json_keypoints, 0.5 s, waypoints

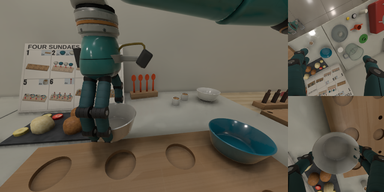R 394 35 99, 1 0 -100, -98 19 -1, 91, tips 0 -57 145, 12 51 146, -12 51 147. L 267 497 349, 21 16 -97, 48 85 24, 126, tips 0 75 145, 12 -74 147, -12 -74 147. Base. Head -7 22. Camera 200 -11 221, 92 -11 -37, -12 -99 0
{"right": {"points": [393.0, 35.2, 218.5, 448.7, 24.3, 99.2, 339.9, 45.0, 97.9], "thumb": [0.0, -56.8, 144.9], "index": [11.5, 51.2, 146.5], "middle": [-11.5, 50.8, 146.5]}, "left": {"points": [242.2, 477.9, 464.9, 302.1, 558.4, 366.6, 232.5, 434.8, 331.5], "thumb": [0.0, 75.1, 145.4], "index": [11.5, -74.1, 146.5], "middle": [-11.5, -74.1, 146.5]}, "base": [0.0, 0.0, 0.000], "head": [-0.120, 0.384]}

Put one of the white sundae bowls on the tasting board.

{"right": {"points": [341.4, 130.0, 215.3, 390.3, 129.5, 95.7, 294.4, 131.2, 94.9], "thumb": [0.0, -46.5, 145.6], "index": [11.5, 42.5, 146.5], "middle": [-11.5, 41.1, 146.4]}, "left": {"points": [242.1, 477.6, 465.0, 302.1, 558.1, 366.7, 232.5, 434.5, 331.6]}, "head": [-0.122, 0.384]}
